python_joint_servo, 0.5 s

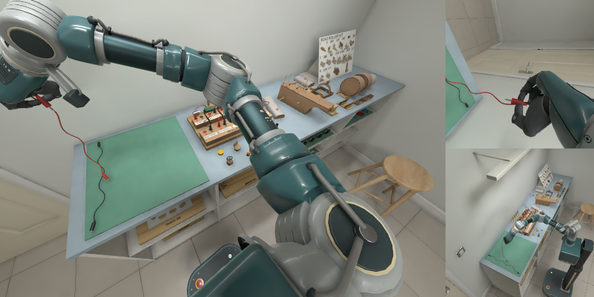R joints 95 18 -72 84 77 -57 -40, 641 132 1177, 70 5 -71, -8 100 0, 1, tips 18 34 106, 19 56 108, 7 44 65, -10 43 57, -21 41 52. Torso joints 681. Base. Head -36 52. Camera 116 -46 1396, 50 -36 -79, -58 -81 0
arm.servo_j([1.663, 0.311, -1.258, 1.474, 1.343, -0.989, -0.706])
arm.gripper.move(0.001)
arm.move_thumb(0.018, 0.034, 0.106)
arm.move_index(0.019, 0.056, 0.108)
arm.move_middle(0.007, 0.044, 0.065)
arm.move_ring(-0.010, 0.043, 0.057)
arm.move_little(-0.021, 0.041, 0.052)
torso.move(0.681)
base.move(0.000, 0.000, 0.000)
head.move(-0.621, 0.901)

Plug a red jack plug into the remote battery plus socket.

arm.servo_j([1.685, 0.301, -1.230, 1.434, 1.405, -1.022, -0.768])
arm.gripper.move(0.000)
arm.move_thumb(0.018, 0.038, 0.104)
arm.move_index(0.020, 0.053, 0.106)
arm.move_ring(-0.010, 0.043, 0.056)
head.move(-0.622, 0.902)
